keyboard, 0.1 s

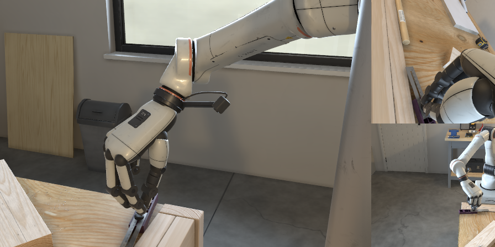R -88 422 673, 0 100 0, -83 0 -55, 0, tips 21 60 175, 33 72 178, 8 72 177, -14 57 88, -30 56 79. Camera 475, 0 36 93, 100 0 0

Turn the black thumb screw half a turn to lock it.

> thumb -1 -2 0 index 0 1 0 middle 0 1 0 ring 0 0 -1 little 0 0 -1
